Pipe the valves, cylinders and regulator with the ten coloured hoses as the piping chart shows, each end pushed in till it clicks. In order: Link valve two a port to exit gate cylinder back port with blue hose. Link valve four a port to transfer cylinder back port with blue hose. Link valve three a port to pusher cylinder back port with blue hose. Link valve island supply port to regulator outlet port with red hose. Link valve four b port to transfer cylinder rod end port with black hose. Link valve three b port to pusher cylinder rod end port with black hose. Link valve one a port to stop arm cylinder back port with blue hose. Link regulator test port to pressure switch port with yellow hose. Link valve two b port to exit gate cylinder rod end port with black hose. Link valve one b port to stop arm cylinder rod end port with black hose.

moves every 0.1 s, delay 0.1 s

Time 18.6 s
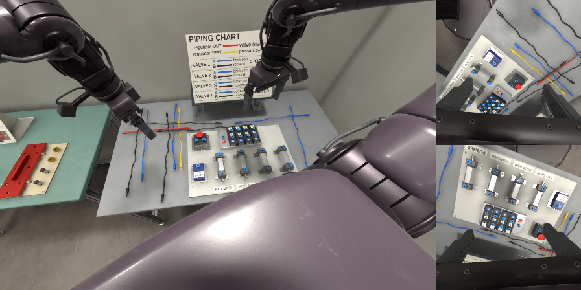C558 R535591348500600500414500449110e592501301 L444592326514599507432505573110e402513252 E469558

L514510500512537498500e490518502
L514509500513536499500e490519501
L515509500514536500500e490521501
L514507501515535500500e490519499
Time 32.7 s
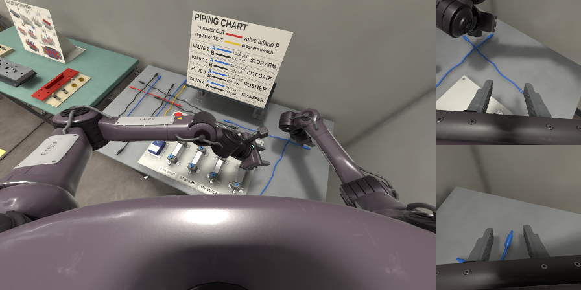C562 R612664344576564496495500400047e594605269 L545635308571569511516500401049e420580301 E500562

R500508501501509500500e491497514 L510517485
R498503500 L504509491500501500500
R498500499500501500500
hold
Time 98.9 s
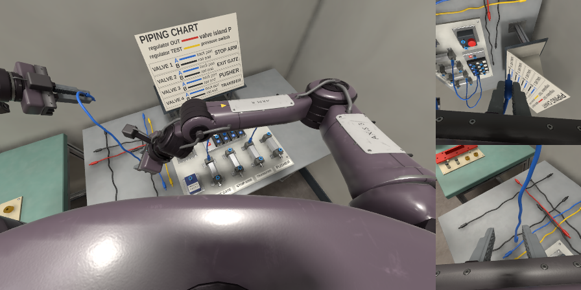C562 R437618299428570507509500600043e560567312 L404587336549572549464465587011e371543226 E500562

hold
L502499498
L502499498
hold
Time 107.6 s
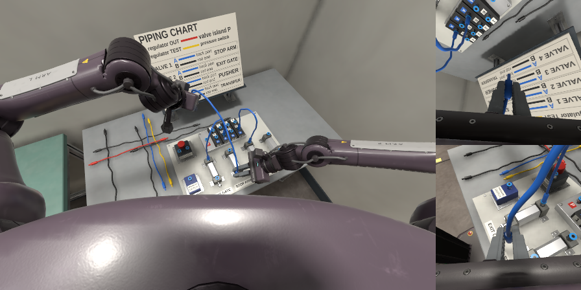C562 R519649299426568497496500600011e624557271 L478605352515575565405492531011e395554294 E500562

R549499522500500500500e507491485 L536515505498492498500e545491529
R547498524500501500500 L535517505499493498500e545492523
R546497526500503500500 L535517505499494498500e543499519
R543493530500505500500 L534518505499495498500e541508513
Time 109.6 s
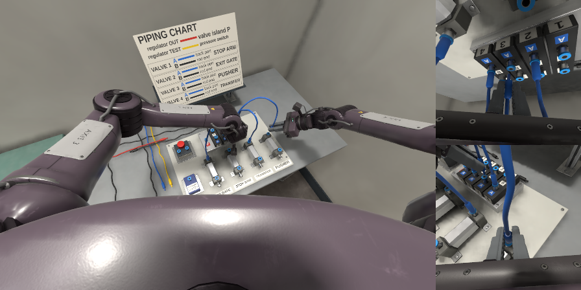C562 R561658357430567525534500594011e618561278 L517658359504577564400499508011e442572309 E500562

L499499499
hold
hold
R499499499
R498499499
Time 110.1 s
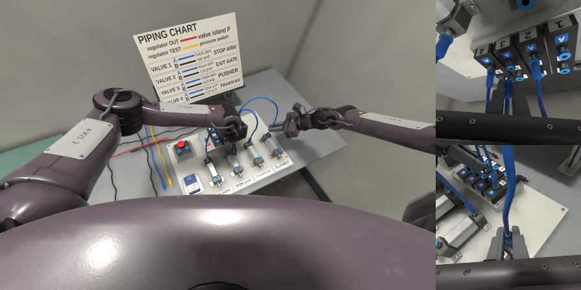C562 R561658357430567525534500594011e618561278 L517658359505577564400499509011e442572309 E500562

hold
hold
hold
R497503498 L497503497
R496507497 L496506496
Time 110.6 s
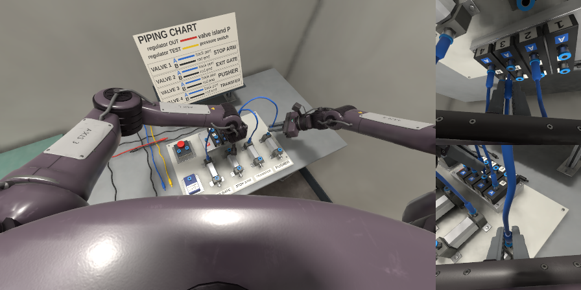C562 R561659357430567525534500594011e618561278 L517658359505577564400499509011e442572309 E500562

R497508497 L497507497
R498506498 L498505498
R499505499 L499505498
R499506499 L499505499
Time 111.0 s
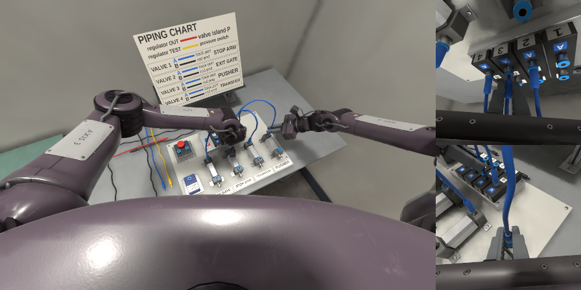C562 R560662357430567525534500594011e617563279 L516661358505577564400499509011e442573309 E500562

R498505499 L499504499
hold
hold
hold
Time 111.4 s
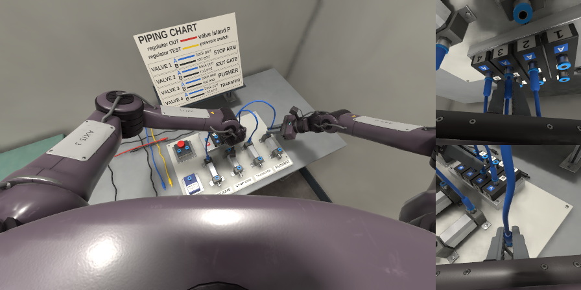C562 R560663357430567525534500594011e617564280 L516662359505577564400499508011e442573309 E500562

hold
L499504499
L499506499
L499508499
R498501499 L499510499
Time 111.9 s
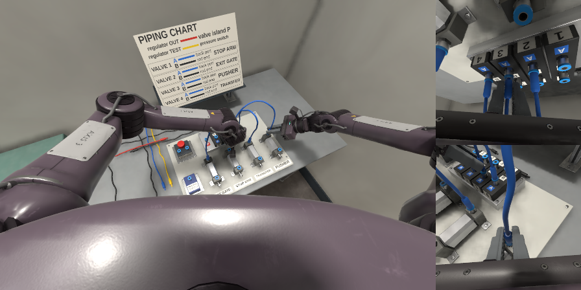C562 R561663357431567525534500594011e617564280 L516662359504576564400499508011e442574309 E500562

R498504499 L498511499
R498506499 L498511499
R498508499
R498510499
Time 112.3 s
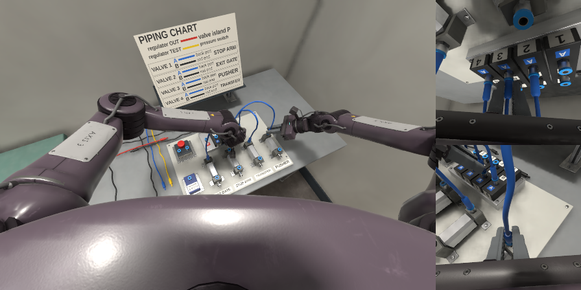C562 R561663358430567525534500594011e616564281 L516663360505576565400499508011e443574309 E500562

R498512499 L499504499
R498514499 L499501499
L499500499
R498509498
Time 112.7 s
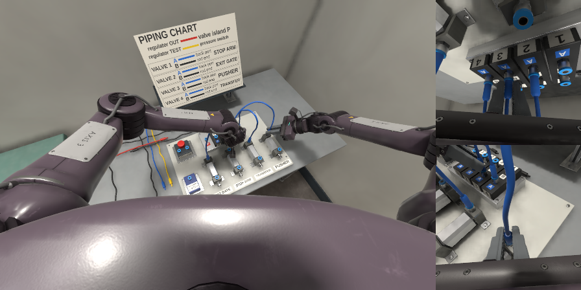C562 R560665358430566525534500594011e616565282 L516663360505576564400499508011e443574309 E500562

R498505498
R498501498
R498500498
hold
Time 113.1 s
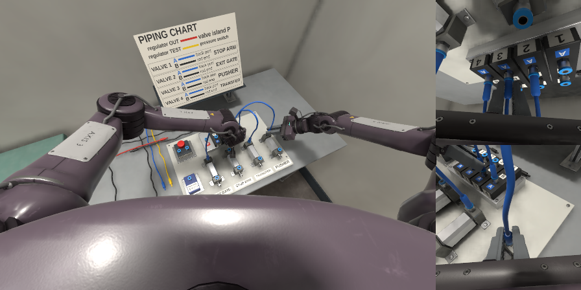C562 R560665357430567525534500594011e616565281 L516663359505577564400499509011e442574309 E500562

hold
R498498498 L498499499
R498497498 L498497499
hold
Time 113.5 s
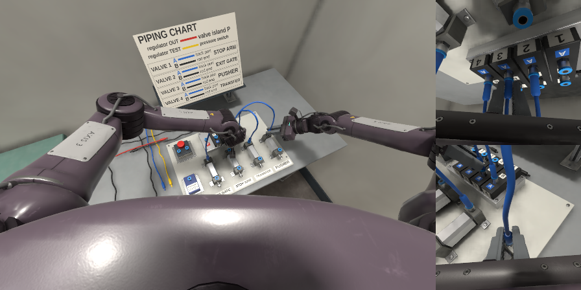C562 R560665357431567525534500594011e616564280 L516663358505577564400499509011e442574308 E500562

hold
L499498498
R498498498 L499499498
hold
hold
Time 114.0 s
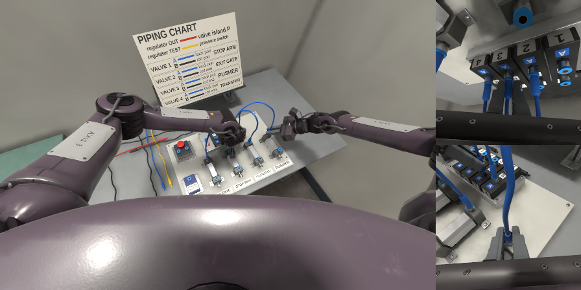C562 R560665356431568525534500594011e616564279 L516663358505577563400499509011e442574308 E500562

hold
hold
L498499498
hold
hold
R498498498500500501513 L498499498500500500513
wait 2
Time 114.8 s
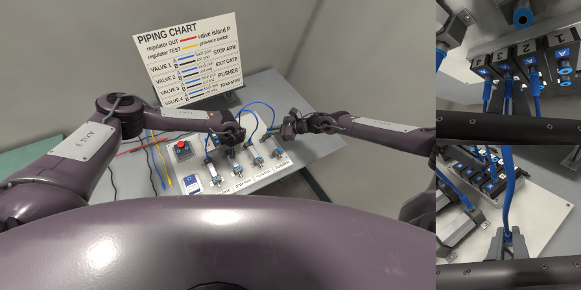C562 R560665356430567525534500594011e616564279 L516663358505577564400499509011e441574308 E500562

hold
hold
hold
R503496498 L499494495e502497501
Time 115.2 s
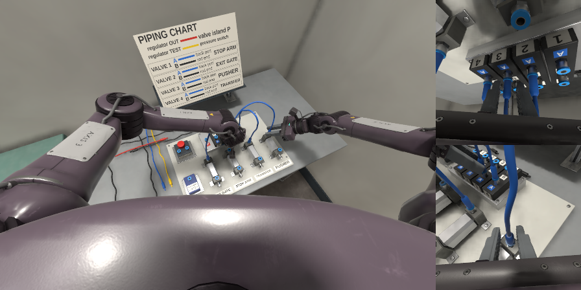C562 R560664357430567525534500594024e617564280 L516663358505577564400499509024e442574308 E500562

R510490496 L499484487e497495502
R516483493 L499476479500504501500e492493502
R521478490 L502471474499511503500e490488503
R523475489 L505471475498515505500e492486504
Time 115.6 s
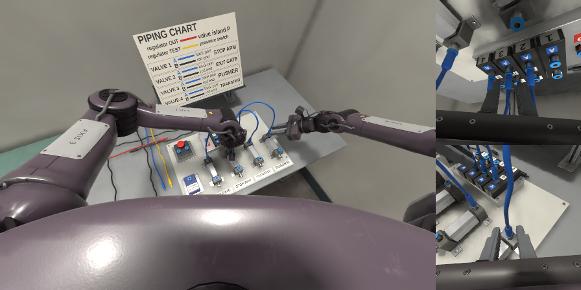C562 R565659355430567525534500594024e619562277 L516656351507577563401498513024e439572308 E500562

R525473488 L507474477498517506500e496485504
R525472487 L508477479498518505500e496482504
R525471485500499500500 L507478480498518505500e495482504
R514475480500497500500 L506478479498518505500e496482503
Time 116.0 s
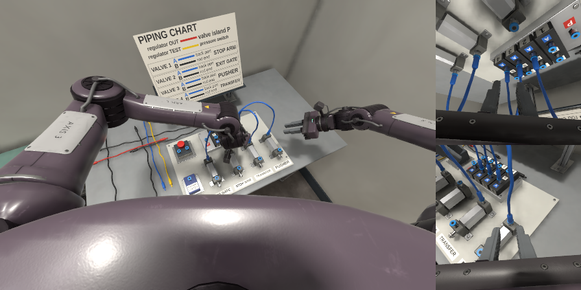C562 R577648350430567525534500594024e624555268 L519645342517580558408491539024e436565310 E500562

R496483472499495500500 L507477478498518505500
R482490467499493499503 L506477478498518505500
R476494466500492499500 L506478478498518505500
R473496467500493500500 L506477479498518505500
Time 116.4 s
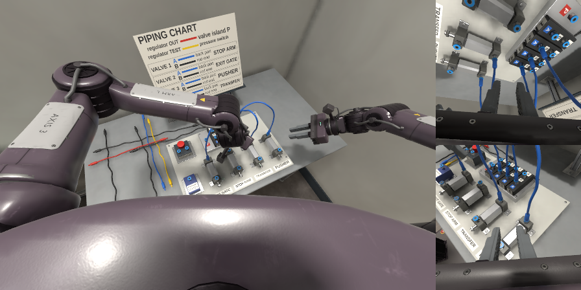C562 R575642338429568519526500596024e628551259 L523635333525583549423486563024e433558312 E500562

R472498468500493500500 L506477479498518505500
R472499468500492500500 L501477480497518506500e498481501
R471499468500492500500 L494475482497517506500e493478499
R470498468500493500500 L481473487496515506500
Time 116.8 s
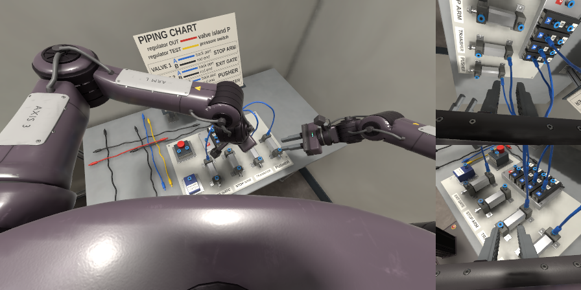C562 R563641324427568511515500599027e629551253 L524625325530587538445483582024e432550312 E500562

R470498467500493500500 L465472494495513507500
R470499467500493500500 L454474500494510508503e464476489
R470499468500493500500 L448478504494507508500e464470485
R472499469500493500500 L446483505494504508500e464472482
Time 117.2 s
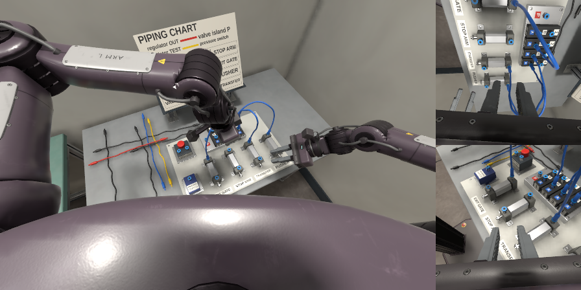C562 R550641310426568504505500600027e630551250 L509614323526593526462485591024e420541309 E500562

R472499468500493500500 L445490504494503508500e466475479
R471499469500493500503 L443499502494502509504e470478478
R470498470500493500500 L443506501494501510500e477480480
R467498473500495500500 L443513500495500510500e480489483
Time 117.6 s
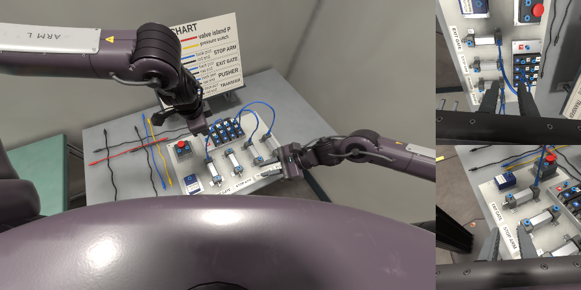C562 R538640297427568496494500600027e630551250 L485611325515597517468489594028e405529300 E500562

R465498477500497500500 L445518500495499509500e483494485
R463498481e494502525 L445521499495498509500e486496487
R461497486 L446522499495498510503e487501490
R461496490500501499503 L447523498495498510500e490506493
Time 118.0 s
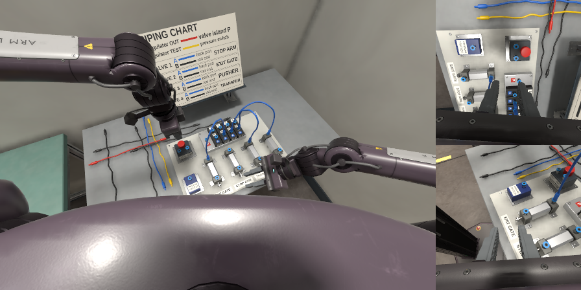C562 R523640288427568493490500600030e629553257 L462619325501600509468492594032e397526293 E500562

R460496492500503499500 L447523498496498510500e489508493
R459496496500504500500 L447522498496498510500e490509494
R459496500500505500500 L447522498495498510500e491510495
R460496503500506500500 L448522498495498509503e495509497
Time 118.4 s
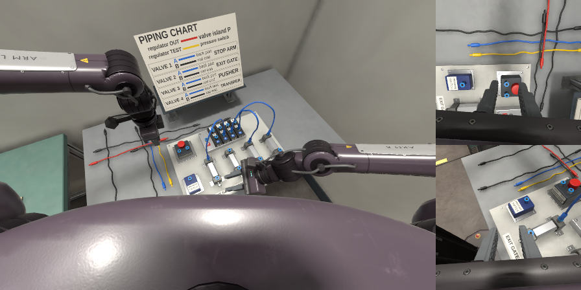C562 R506639285427569496495500600033e623556272 L439630324487599502467494594031e392529289 E500562

R460495504500507500500 L448522498496498510500e494509497
R460495504500507500504 L448522498496498510500e496510499
R460495504501507500500 L448521498496498510500e499508501
R460496505501507500505 L448521498496498510500e501508503
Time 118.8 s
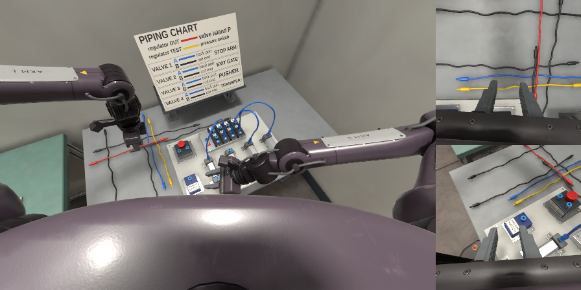C562 R488637287428569503505501600033e611562288 L416640323473596494464496593034e389533286 E500562

R461496504500507500500 L449521498495498510500e502510505
R461495504500507500500 L450521498495499509504e500516504
R461495504500506500500 L450521498496499509500e499521503
R461496504500506500503 L449521498496498510500e500523503
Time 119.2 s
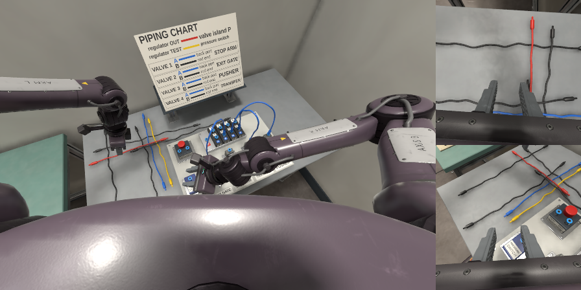C562 R470635290428569511515501599038e594567301 L393650323460591486463498593034e388538287 E500562

R461495504500507500500 L449520498496498510500e502526505
R461494504501507500500 L450520498496498510506e505526505
R462495504501507500500 L450520498496499510500e507527507
R464496504500506500500 L451519499496499509500e510529509
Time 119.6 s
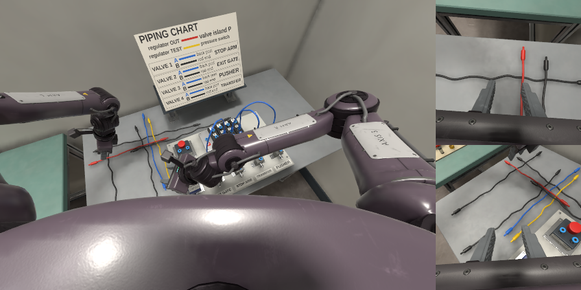C562 R453633292430569518525500597041e575571308 L370659322448583478460499592040e389548288 E500562

R467496503500506500500 L451519499496498509500e513532509
R473496502500505500503 L458517499497499509500e514532508
R479497502500504500500 L470512499498499507500e512528504
R487498501 L483506499499500504500
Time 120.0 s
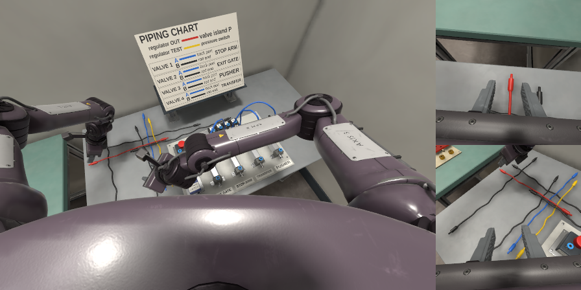C562 R440632293432569523532501595041e559575309 L352667321439574472458500591040e393561291 E500562

hold
R501499499 L501499499
hold
R501499499
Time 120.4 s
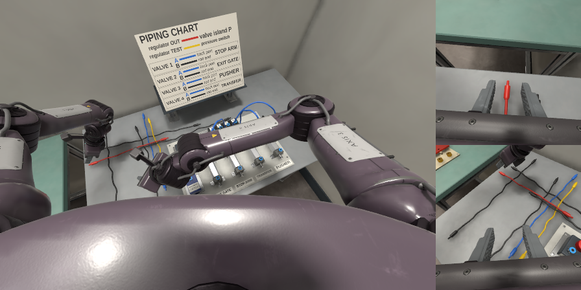C562 R436632294432570524534501594044e555575308 L347669322437572471458500591040e395565291 E500562

hold
hold
hold
hold
R503499498 L503498499
